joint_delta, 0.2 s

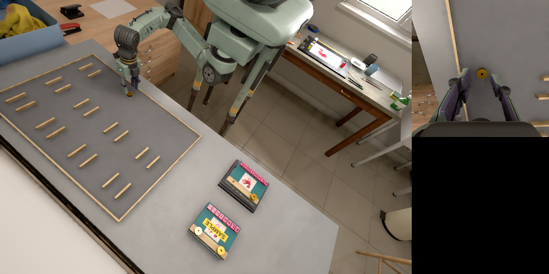R joints 106 99 -76 122 105 -97 -68, 510 -269 836, 0 0 -100, 100 -6 0, 43. Torso joints 547. Base. Camera 990 278 1554, -58 -14 -80, -56 79 26

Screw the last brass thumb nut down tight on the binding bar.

R496491487500485505495495 B500500500
